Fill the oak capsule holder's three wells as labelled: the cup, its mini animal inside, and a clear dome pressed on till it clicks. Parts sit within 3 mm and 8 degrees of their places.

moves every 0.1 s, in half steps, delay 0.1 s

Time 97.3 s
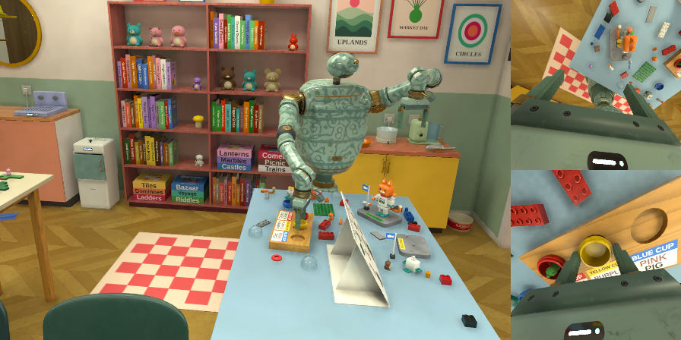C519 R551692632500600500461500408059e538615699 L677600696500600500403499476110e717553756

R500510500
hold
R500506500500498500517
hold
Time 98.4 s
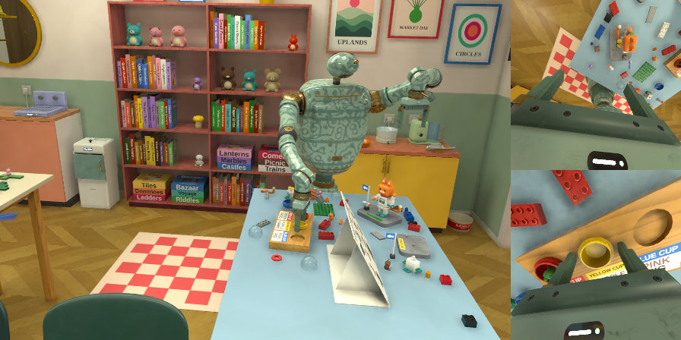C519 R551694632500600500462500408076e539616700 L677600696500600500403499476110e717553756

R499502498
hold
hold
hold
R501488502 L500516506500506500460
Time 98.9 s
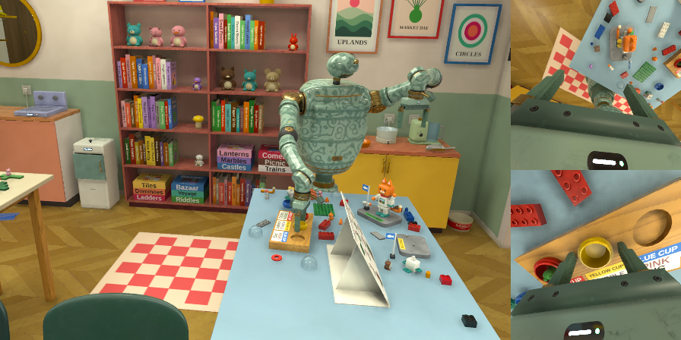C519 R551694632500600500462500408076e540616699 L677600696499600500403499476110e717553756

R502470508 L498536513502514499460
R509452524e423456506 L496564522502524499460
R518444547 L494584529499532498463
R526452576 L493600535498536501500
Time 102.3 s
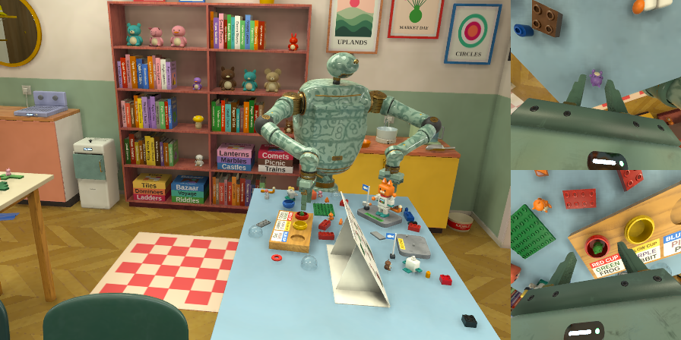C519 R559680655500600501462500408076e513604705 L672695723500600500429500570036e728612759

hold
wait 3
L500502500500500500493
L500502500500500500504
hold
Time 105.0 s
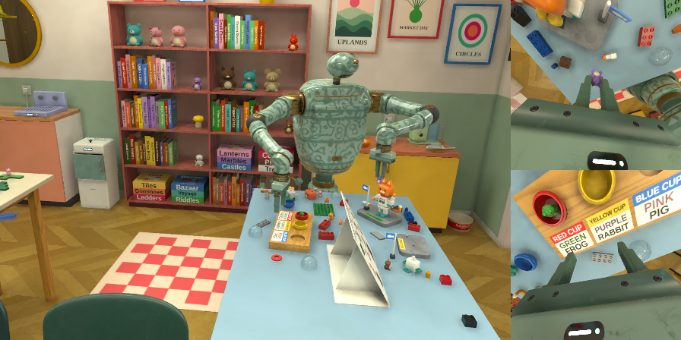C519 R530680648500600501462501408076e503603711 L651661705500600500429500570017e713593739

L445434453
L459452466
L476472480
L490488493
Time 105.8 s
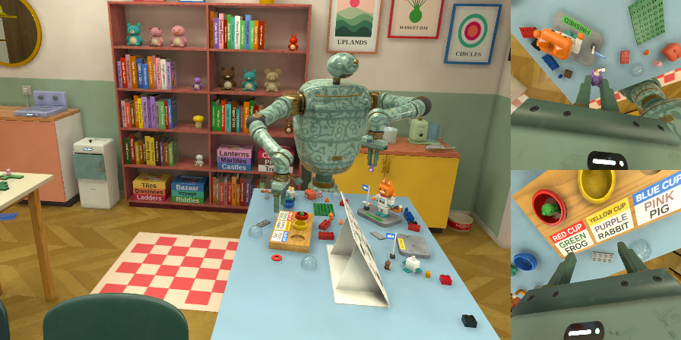C519 R530680648500600500462500408076e503603711 L637645694500600500429500570017e699583731

B499498500
B497496501
B494493502
B492489502
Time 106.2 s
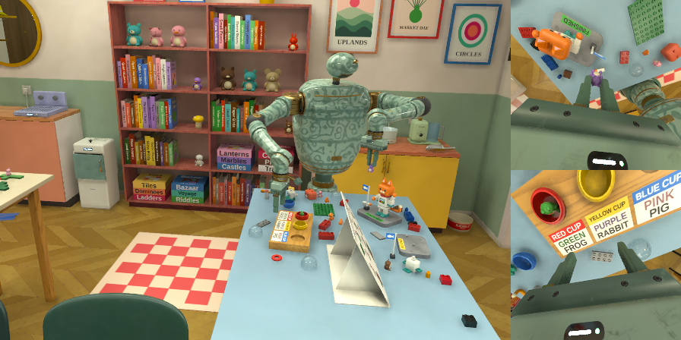C519 R529680648500600501462500408076e502603711 L636645695500600500429500570017e698583732

B490486502
B488483502
B486480503
B484477504
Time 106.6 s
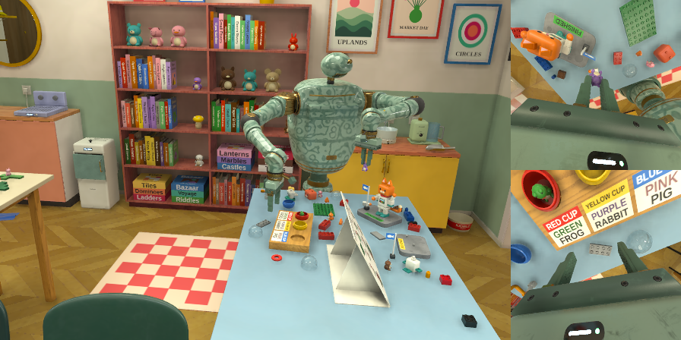C519 R522680651500600501463500407076e494603714 L629645698500600500428500570017e690583736

B483474504
B481472504
B479470505
B477468505
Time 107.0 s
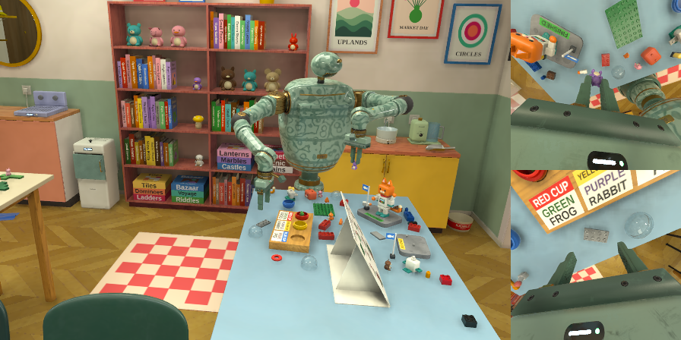C519 R510680655500600501464500407076e482603717 L616645704500600500427500569017e678583742

B476465505
B474463506
B473462506
B473461506
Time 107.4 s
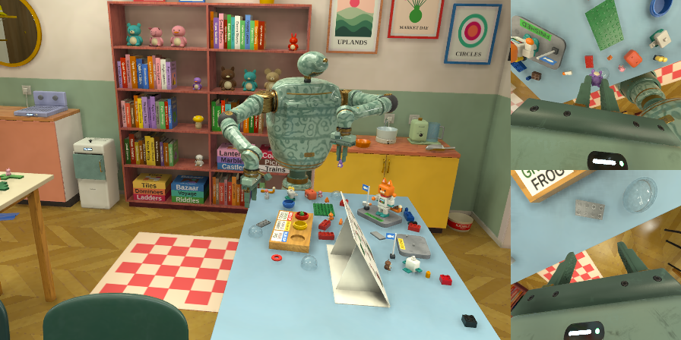C519 R497680660500600501465500406076e470603721 L602645710500600500426500568017e665583748

B472460506
B471459507
B471458507
B471457507
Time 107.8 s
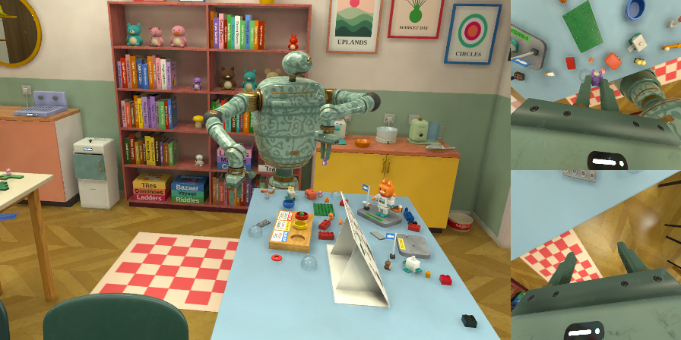C519 R480680665500600500467500406076e452603726 L584645718500600500425500566017e647583757

B471457506
B470458506
B471458507
B471458507
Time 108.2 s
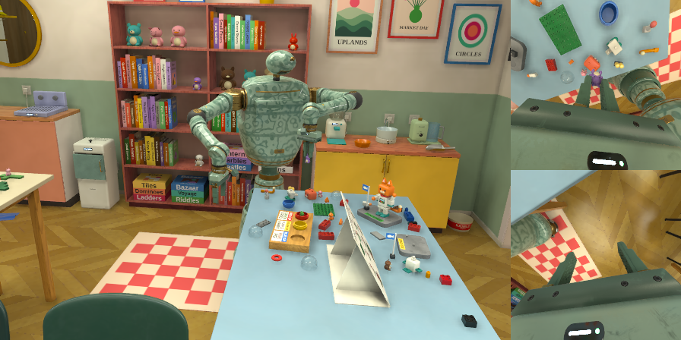C519 R459680672500600500469500405076e428603732 L563645726500600500424500564017e622583768

B472459506
B472461506
B473462506
B474463506
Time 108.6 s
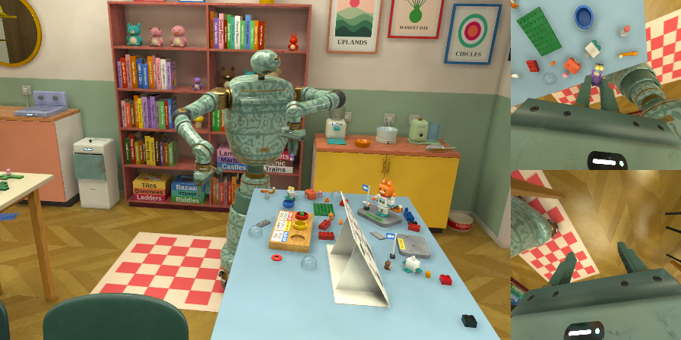C519 R444680676500600500471500404076e414603735 L547645732500600500422500563017e607583774

B476465506
B477467505
B479469504
B480472504
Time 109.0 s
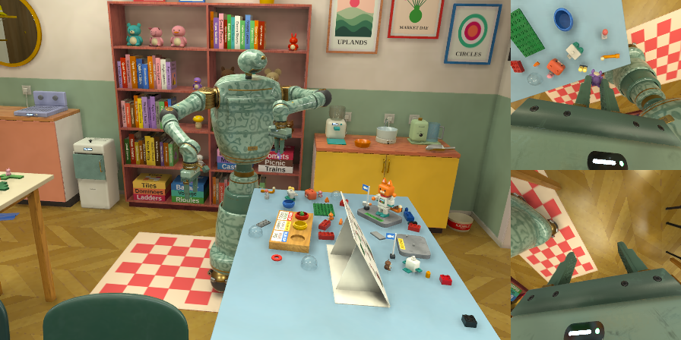C519 R429680680500600500472500404076e398603739 L531645738500600500421500562017e590583781

B482474505
B484477504
B486479503
L500502500 B487482502
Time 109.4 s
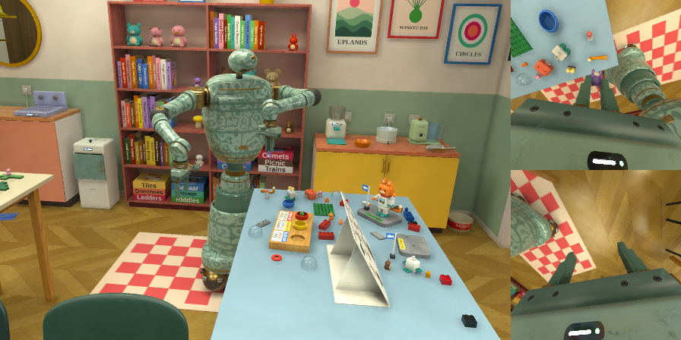C519 R418680683500600500474500404076e383603742 L518645742500600500421500561017e575583786

B489485503
B492489502
B494492501
B496495501
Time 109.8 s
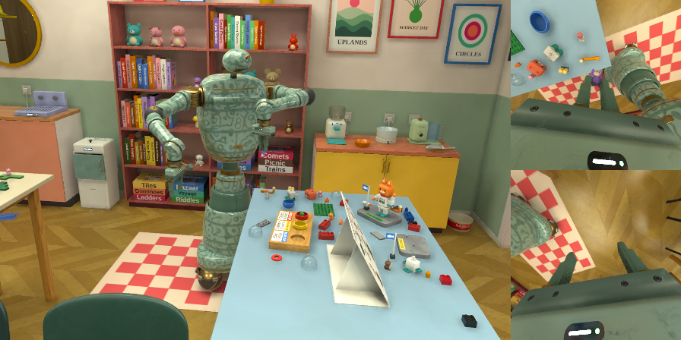C519 R412680684500600500474500403076e377603743 L513645744500600500420500560017e569583788

hold
B501498501
B502497502
B503496503
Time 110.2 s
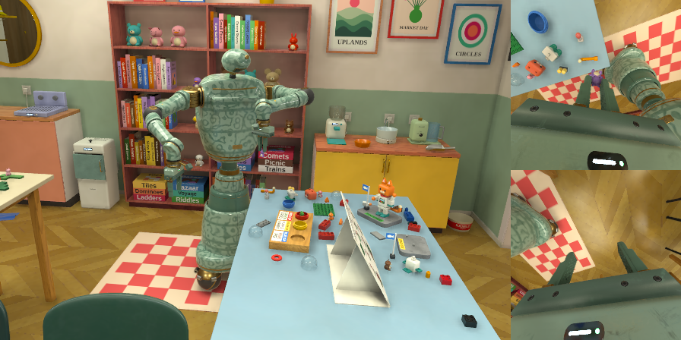C519 R412680684500600500474500403076e377603743 L512645744500600500420500560017e569583789

B505494505
B507491507
B508489508
B508488509
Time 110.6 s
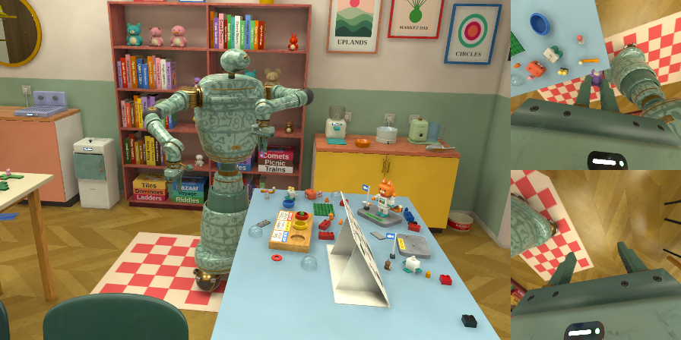C519 R413680679500600500476500403076e377603737 L512645741500600500419500559017e567583787

B510486511
B511484513
B513483514
B514481515
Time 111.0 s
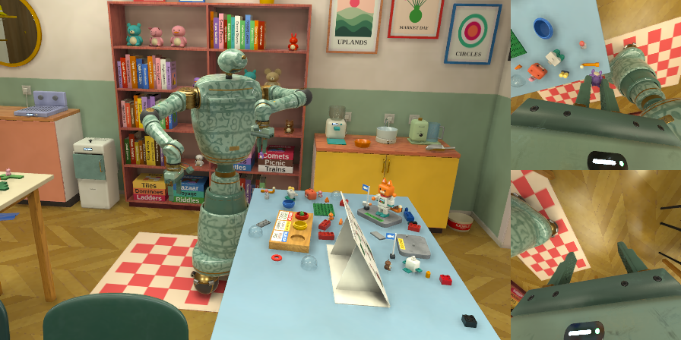C519 R414680670500600500480500402076e376603727 L511645736500600500417500556017e565583784

B515479516
B516478518
B518476519
B519475520
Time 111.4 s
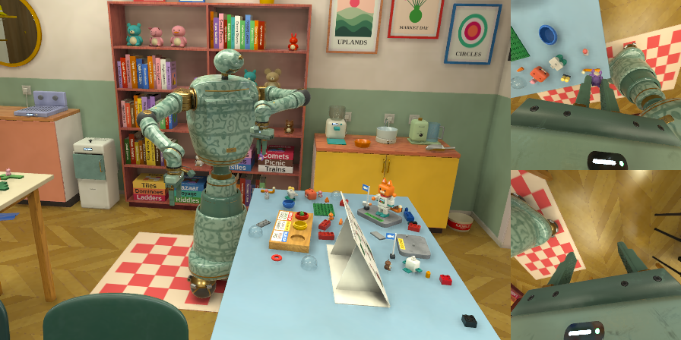C519 R417680660500600500484500401076e376603716 L511645730500600500414500552017e563583781

B520473521
B521472523
B522471524
B522470524
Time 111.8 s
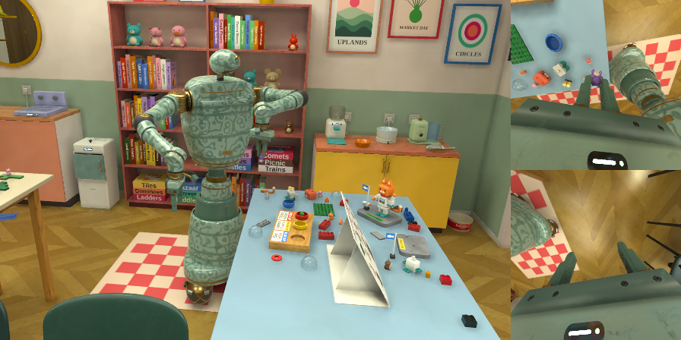C519 R423680642500600500492500400076e378603694 L511645719500600500411500545017e558583773

B523468525
B524467526
B525467527
B526466528
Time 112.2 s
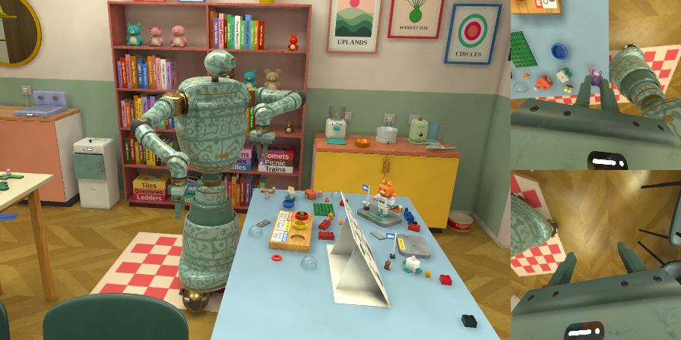C519 R428680627500600500498500400076e380603678 L511645710500600500408500539017e556583768

B526465528
B527463528
B527464529
B527464531
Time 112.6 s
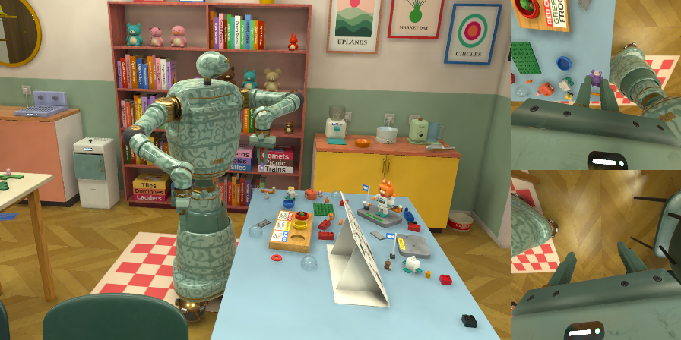C519 R437681607500600501507501400076e383602655 L512645696500600501405500531017e554583762

B528463530
B529462530
B529462530
B528462531
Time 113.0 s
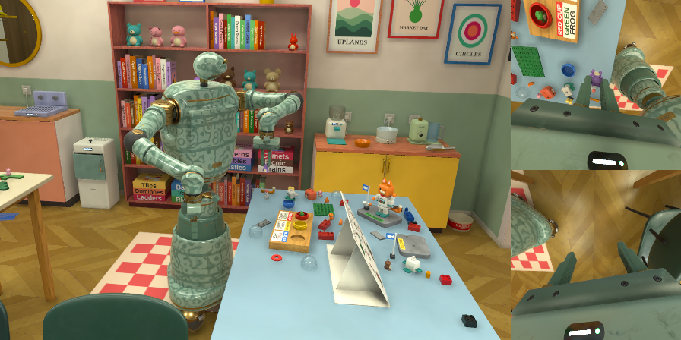C519 R450681586500600501517501401076e392602626 L516645683500600501402500521017e551582752

B528462530
R499500504 B529462530
B528462530
B528462530
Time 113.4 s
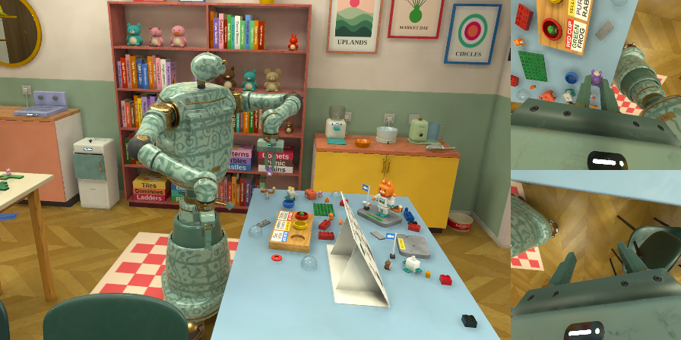C519 R462680571500600500525501403076e400602608 L520645673500600500401500513017e549582745

B528463530
B528463530
B527464529
B526468528
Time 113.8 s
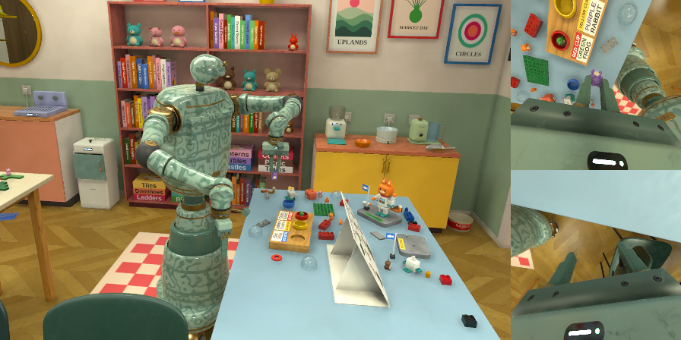C519 R478678556500600499535499406076e415602581 L526645663500600499400500503017e546582731

R497516482502502499500 L498506478502500499500 B526466528
B526465527
B525466527
B524467526
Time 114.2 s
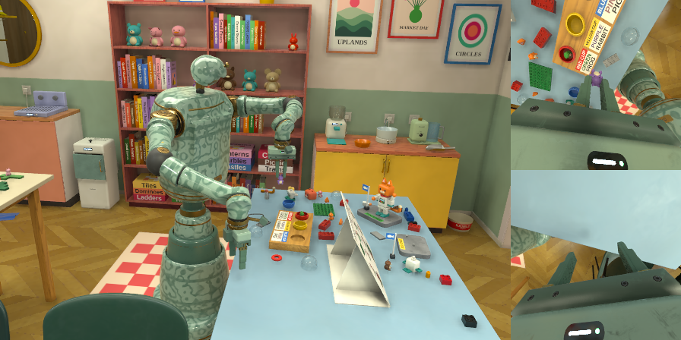C519 R491681541500600500541500409076e425603567 L530646651500600500400500496017e546583723

R501498502 B523468525
B522470524
B521471523
B520472522
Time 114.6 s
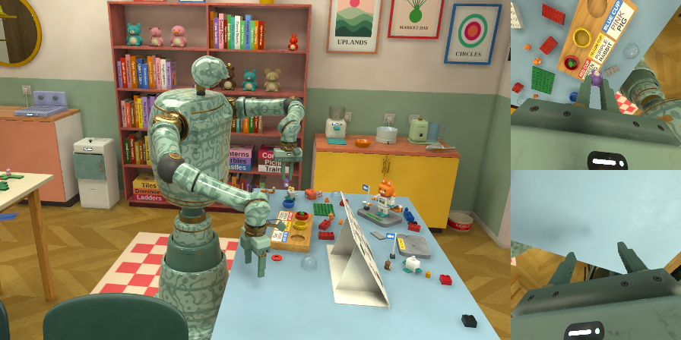C519 R507680529500600500548500412076e440603547 L537646641500600500401500488017e546583713

B520474521
B519475520
B517476519
L499498502 B516478518
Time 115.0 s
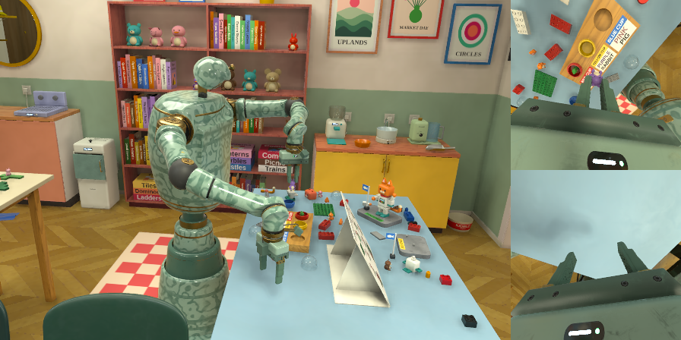C519 R517680521500600500553500415076e449603537 L541646635500600500402500482017e547583708

B515480516
B514481515
B512483514
B511485512
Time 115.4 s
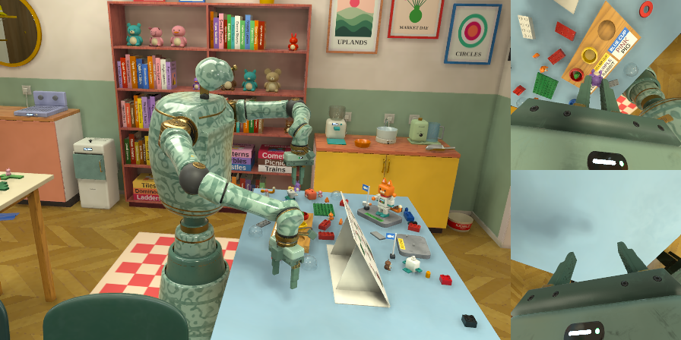C519 R527680515500600500557500418076e458603527 L546645631500600500403500478017e548583703

B510487510
B509488509
B507490508
B505492506
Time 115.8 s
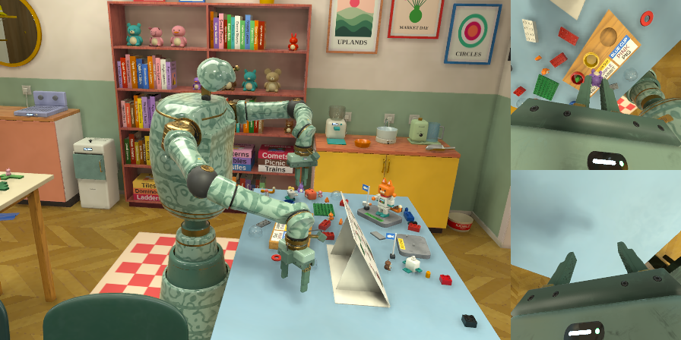C519 R534680511500600500560500420076e466603520 L549645627500600500403500474017e549583699

B504494505
B503496503
hold
hold
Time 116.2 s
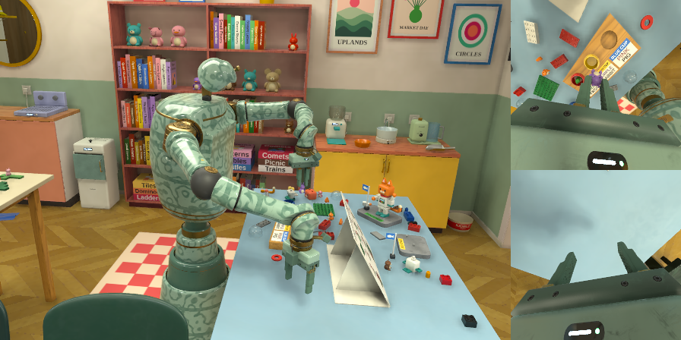C519 R536680510500600500560500420076e468603518 L550645626500600500404500473017e549583698

hold
L499504502500510500500
L501512502500524500500
L499524504500544500500
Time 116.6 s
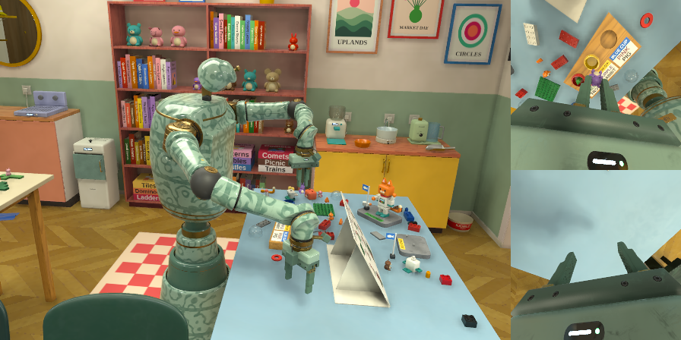C519 R536680510500600500560500420076e468603518 L550646626500600500402500479017e549583698

L500532508500560500500
L501538510500570500500
L500540508500574500500
L500542508500576500500
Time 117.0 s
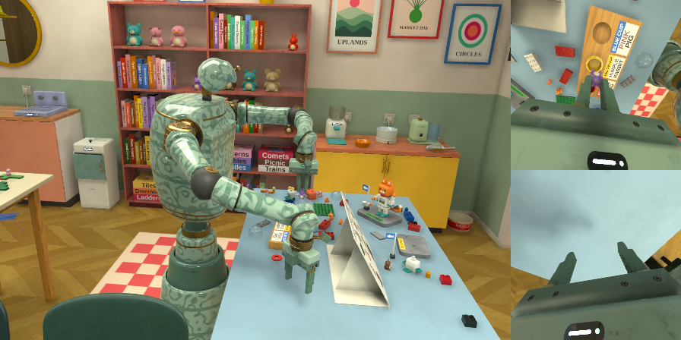C519 R536680510500600500560500420076e468603518 L550653628500600500403500524017e549591700

L500542508499576498500
L500542508499576498500
L500540508500576500500
L501540510500576500500
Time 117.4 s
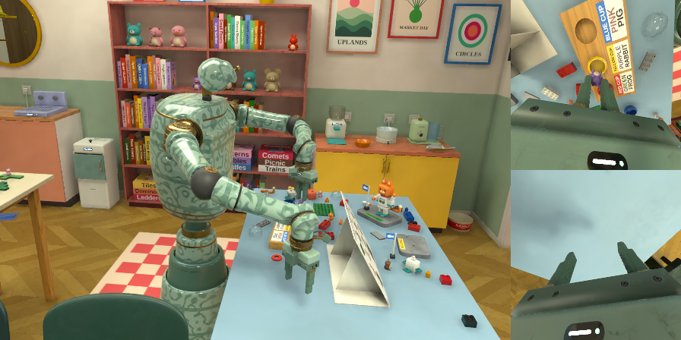C519 R536680510500600500560500420076e468603518 L550664630500600500436500577017e548604702

L501542510500576500500
L500542508500576500500
L500540506500574500500
L500536508500568500500
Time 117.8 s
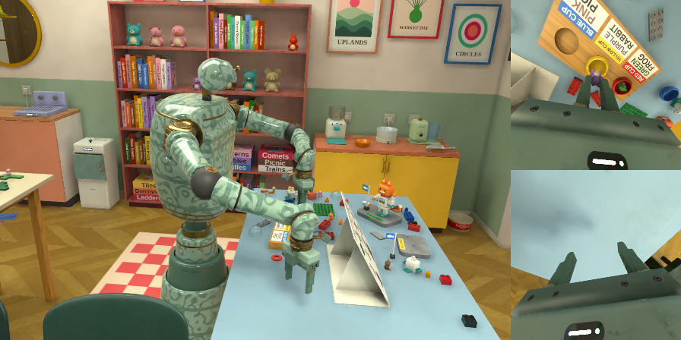C519 R536680510500600500560500420076e468603518 L551672631500600500480500598017e547611703

L500532508500560500500
L499522504500544500500
L499514502499528498500
hold
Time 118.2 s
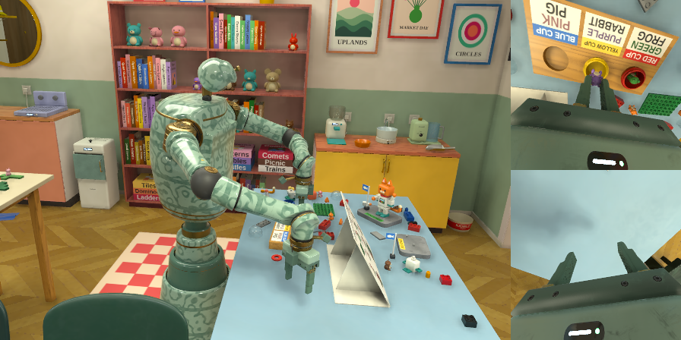C519 R536680510500600500560500420076e468603518 L551678632500600500519500598017e545617704

L499500502500504500500
hold
hold
L500500500
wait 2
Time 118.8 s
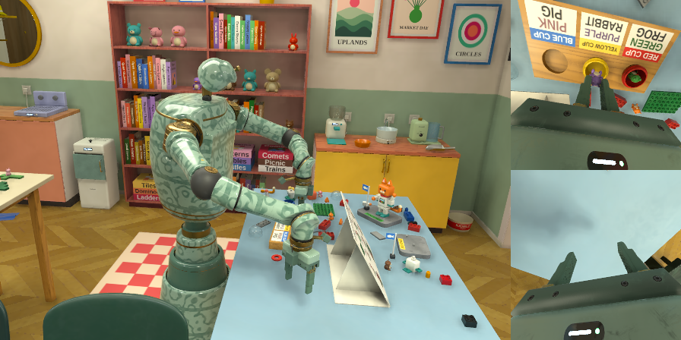C519 R536680510500600500560500420076e468603518 L551678632500600500523500597017e544618705

hold
hold
L498498501
L498496501
L500496500
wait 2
